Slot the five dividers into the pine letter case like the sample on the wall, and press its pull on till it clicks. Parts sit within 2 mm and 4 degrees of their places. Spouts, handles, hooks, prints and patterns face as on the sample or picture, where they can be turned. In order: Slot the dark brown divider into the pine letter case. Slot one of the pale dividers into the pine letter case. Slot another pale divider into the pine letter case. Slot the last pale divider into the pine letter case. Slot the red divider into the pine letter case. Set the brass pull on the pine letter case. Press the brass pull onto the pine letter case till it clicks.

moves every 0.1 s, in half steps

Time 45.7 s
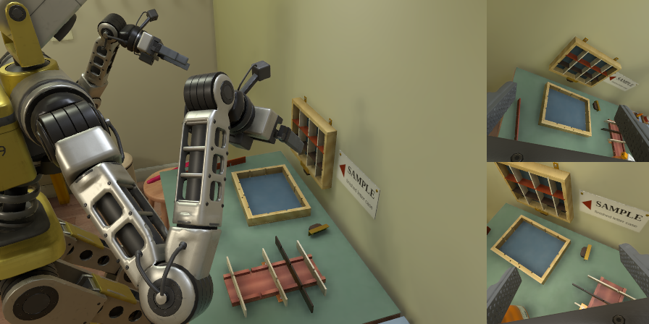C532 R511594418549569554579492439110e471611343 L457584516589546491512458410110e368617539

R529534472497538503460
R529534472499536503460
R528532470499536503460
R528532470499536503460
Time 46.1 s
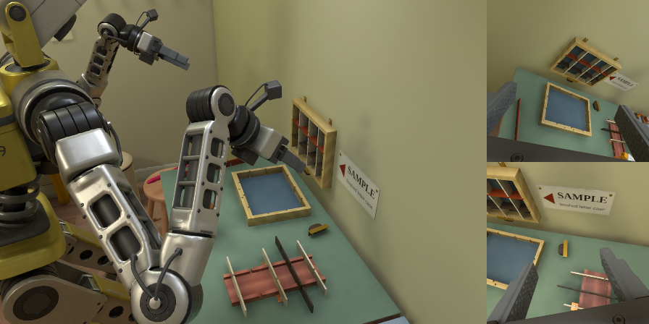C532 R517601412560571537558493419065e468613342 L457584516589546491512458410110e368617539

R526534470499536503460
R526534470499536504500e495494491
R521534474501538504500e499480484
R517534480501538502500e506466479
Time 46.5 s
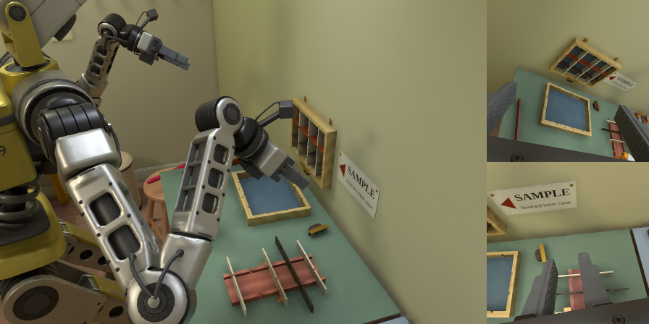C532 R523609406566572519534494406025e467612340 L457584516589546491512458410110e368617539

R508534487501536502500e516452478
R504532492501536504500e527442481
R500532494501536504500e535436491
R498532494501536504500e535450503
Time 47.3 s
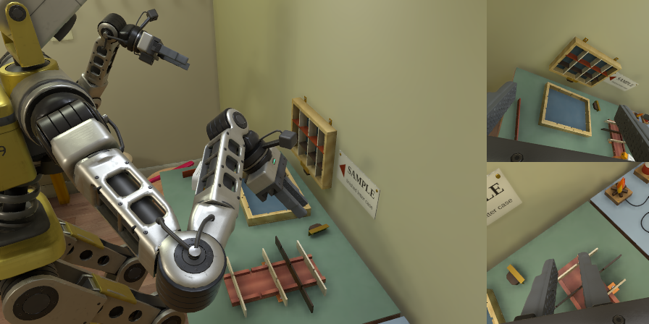C532 R524623402564575483478496402025e479598342 L457584516589546491512458410110e368617539

R496536495501536504500e521516531
R496534495503536501500e518512530
R495534497503536501500e521502525
R497534497503536503500e528480522
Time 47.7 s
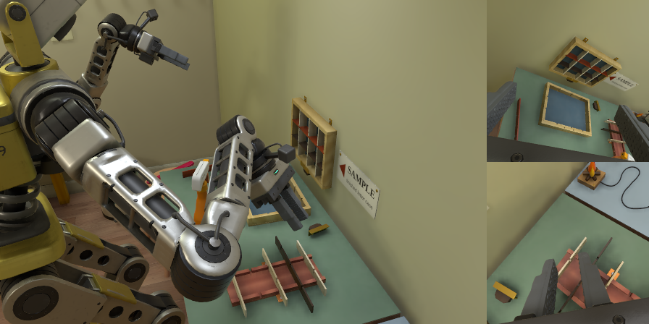C532 R523631401555577468453497412025e483600348 L457584516589546491512458410110e368617539

R497534497503536503500e530470520
R496534495503536501500e527472519
R494534496504536501500e522482522
R494534496504538501500e518490524
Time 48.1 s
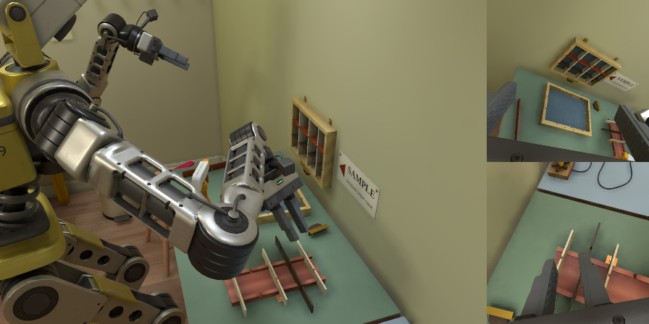C532 R522638400544578456430498428025e489595353 L457584516589546491512458410110e368617539

R493534498503538501500e516496522
R493534498503536501500e513500521
R495534497504536501500e511502520
R495532497504536501500
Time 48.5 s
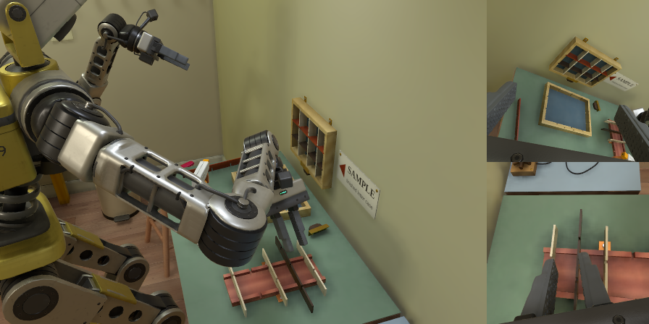C532 R521646399529580447413499451025e492595358 L457584516589546491512458410110e368617539

R496530499504532501500
R496528499503528501500
R496518499502520499500
R498510501502510499500
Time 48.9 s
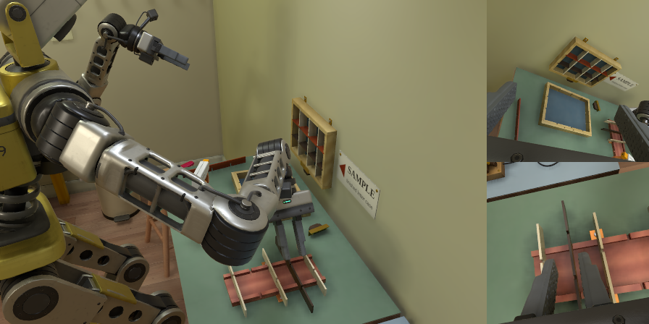C532 R520652399517581444404500470025e492598361 L457584517589546491512458410110e368617539

hold
hold
R500500500500500500500
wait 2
R497502499
R497508499
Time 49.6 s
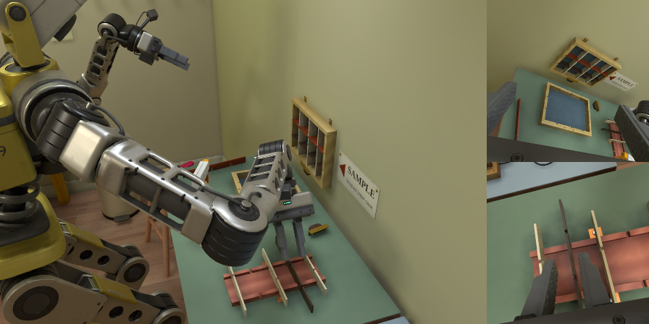C532 R520652399516581444404500472025e492598361 L457584516589546491512458410110e368617539

R497522497
R499534498
R500540500
R500538500
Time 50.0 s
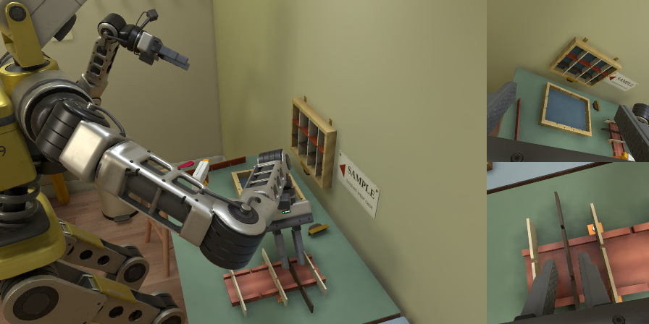C532 R520659399516581444404500472025e491600362 L457584516589546491512458410110e368617539

R500526500
R500514500
hold
hold
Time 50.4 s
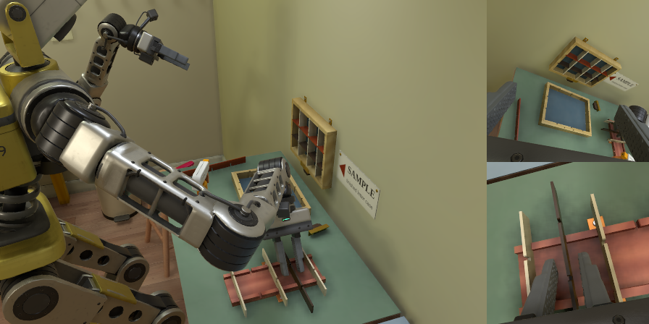C532 R520663399516581444404500472025e491602362 L457584516589546491512458410110e368617539

R500500500500500500475
hold
hold
hold
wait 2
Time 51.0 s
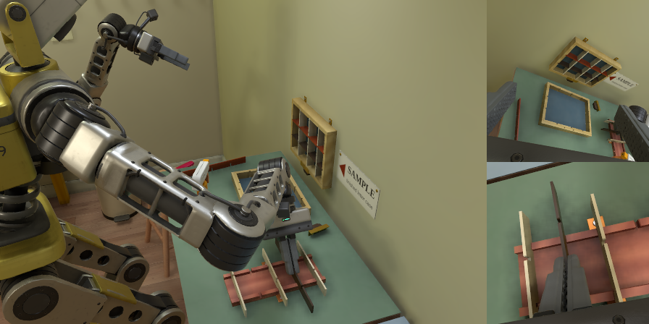C532 R520663399516581444404500472002e491602362 L457584516589546491512458410110e368617539

R500490500
R500478500
R500460500
R501442502500498500500
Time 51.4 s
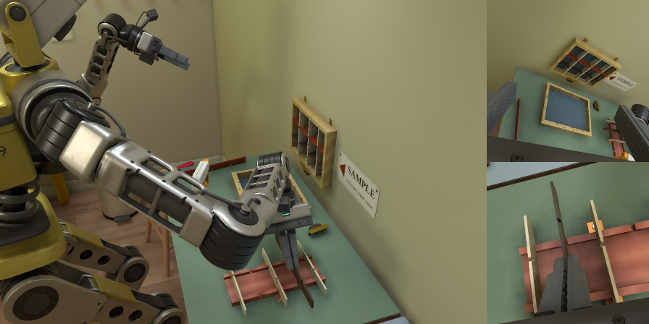C532 R520658399516581444404500472002e491600361 L457584516589546491512458410110e368617539

R501434508500490500500e513462496
R499436517498480501500e518450498
R499454521498472501500e513464502
R499474528500466500500
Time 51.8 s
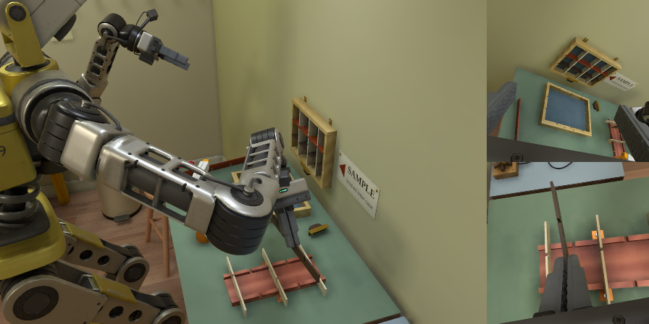C532 R520645402524581446409500459002e494592361 L457584517589546491512458410110e368617539

R501490529500464500500
R499498530500462500500
R500500532500462500500
R500500532500462500500
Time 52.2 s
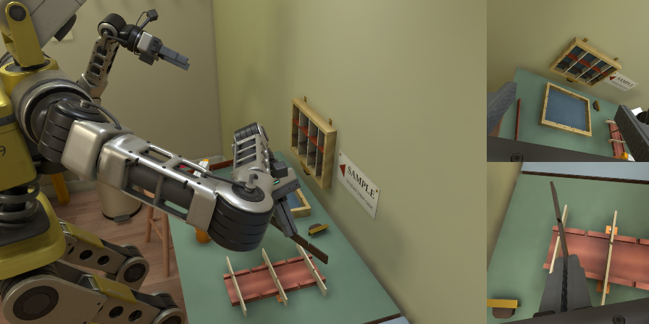C532 R519644408538581455424500435002e494591361 L457584516589546491512458410110e368617539

R498500532500464500500
R498500532502464499500
R498500532502462499500
R498500532500462500500
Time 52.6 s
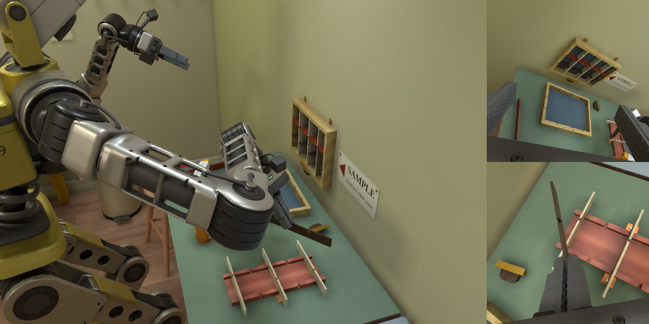C532 R519644416550581468446500416002e494591361 L457584516589546491512458410110e368617539

R498500532500464500500
R498500532500464500500
R498500532500462500500
R496500533500462500500
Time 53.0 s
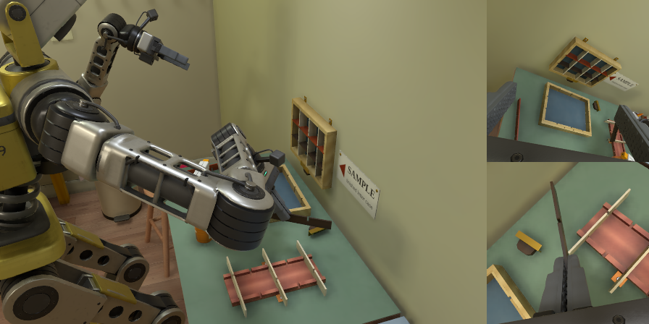C532 R518644423557581483472500404002e494591361 L457584516589546491512458410110e368617539

R496500533500464500500
R496500533500464500500
R496500533502462499500e499486492
R494500533502462499500
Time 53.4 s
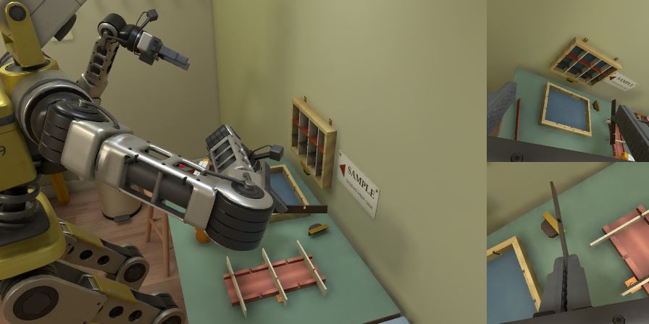C532 R517644430559581500500500400002e494589359 L457584516589546491512458410110e368617539

R494500533500464500500
R494500533500462500500
R494498533500462500500
R493500532500464500500
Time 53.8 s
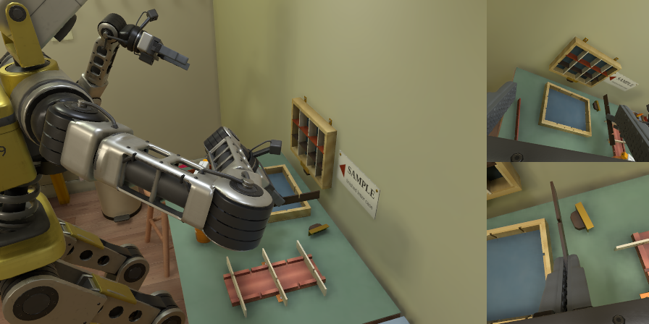C532 R515643437557581517528500404002e494588358 L457584516589546491512458410110e368617539

R492500532501464502500
R492502532501462502500
R492504532502462499500
R492508532502464499500
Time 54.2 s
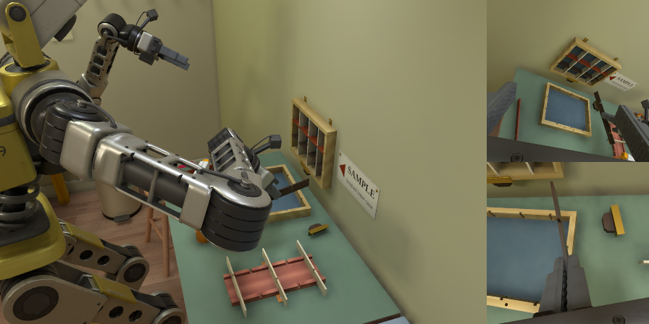C532 R513644445550581532554501416002e493587356 L457584516589546491512458410110e368617539

R492510532500464500500
R492510532500462500500
R490510533500462500500
R491512530500462500500
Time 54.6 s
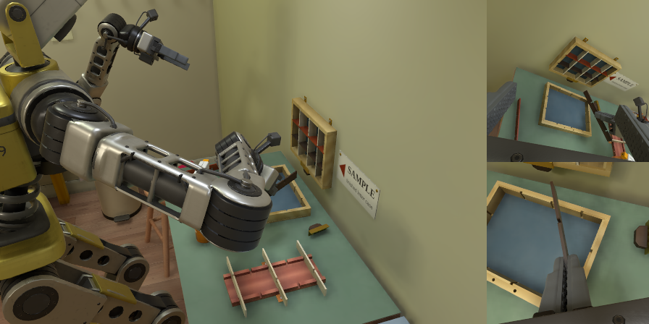C532 R511646452539581545575500434002e493587357 L457584516589546491512458410110e368617539

R491512530500462500500e506490506
R489510531500464500500
R489510531500464500500
R488512529500462500500
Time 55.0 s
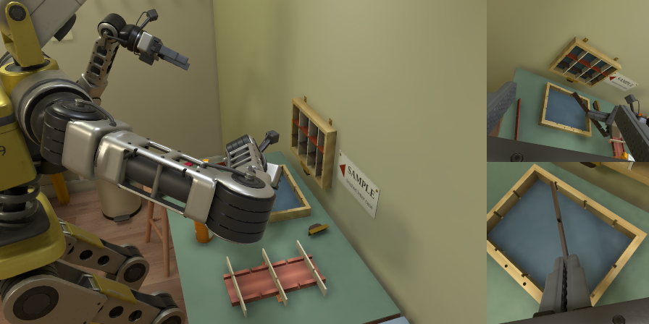C532 R509649458524581554591500458002e495586359 L457584516589546491512458410110e368617539

R488512529500462500500
R490510528500462500500
R490510528500462500500
R488512529500462500500
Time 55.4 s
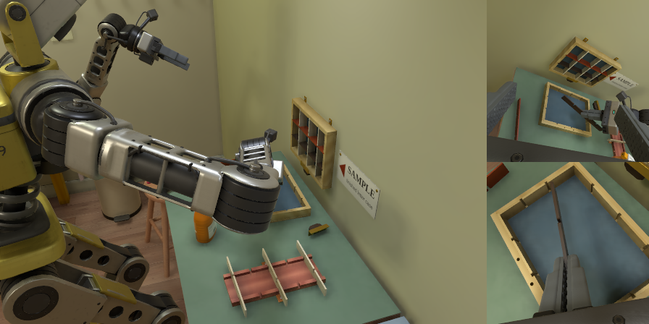C532 R506651465508581558599501486002e497586364 L457584516589546491512458410110e368617539

R488510529502462499500
R490512526500464500500
R489512525500466500500
R490510520500470500500
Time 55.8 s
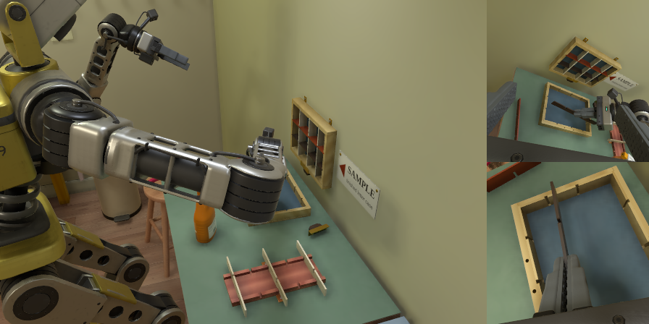C532 R504654471492581559599501513002e499587371 L457584516589546491512458410110e368617539

R493510511500482500500
R497510505500492500500
R499506503500496500500
R501504502
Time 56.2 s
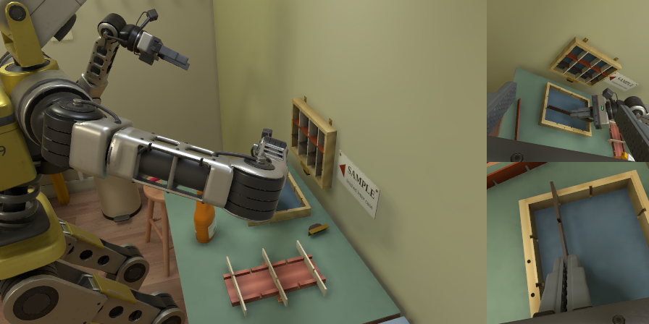C532 R503656472486581558598501522002e499589373 L457584516589546491512458410110e368617539

hold
hold
hold
R499500498499500498500
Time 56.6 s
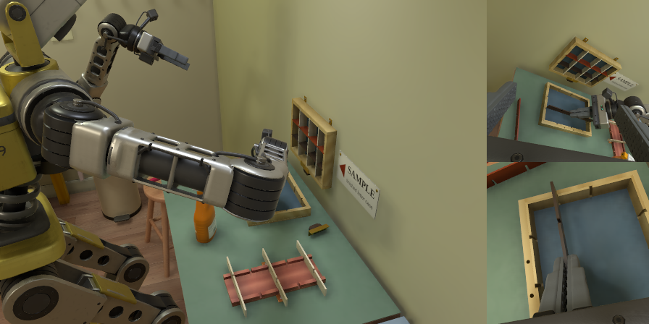C532 R503656473486581558598501522002e499589374 L457584516589546491512458410110e368617539

hold
hold
R500502500
R500506500
